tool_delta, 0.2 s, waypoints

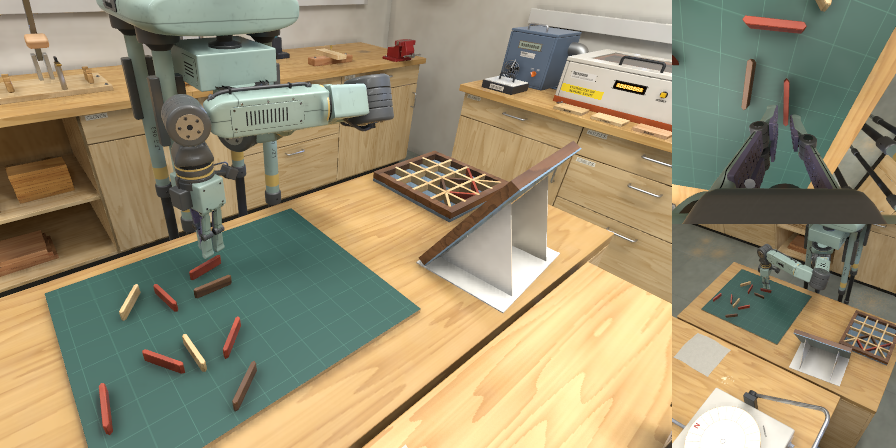R -229 473 638, 1 100 1, -80 0 60, 15. Base. Camera 548, 2 55 84, 100 -4 0

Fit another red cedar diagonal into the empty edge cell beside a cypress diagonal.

R511502506500501501500 B500500500
